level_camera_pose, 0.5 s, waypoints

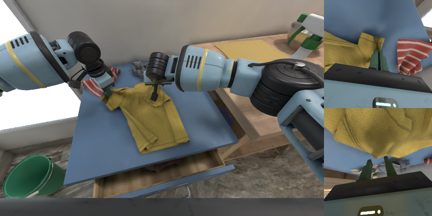R -19 403 463, -4 82 57, -100 0 -6, 34. L -232 388 388, -3 99 13, -70 -11 71, 3. Base. Head 0 52. Camera 568, 0 79 62, 100 0 0
R495601366496582557400500494034 L442597347497599513430489571003 B500500500 E500500

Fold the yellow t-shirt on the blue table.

R495605366 L442597347497599513430489571000
